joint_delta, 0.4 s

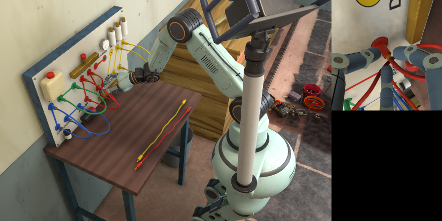R joints 12 42 107 132 47 66, 657 -10 947, 82 37 -43, -57 53 -63, 22, tips 0 -18 146, 16 9 146, -19 11 147. Torso joints 289. Base. Camera -132 911 1948, 32 -64 -70, -89 -45 1

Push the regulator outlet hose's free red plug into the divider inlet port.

R522465554483523492498t500500500i499499500m501498500
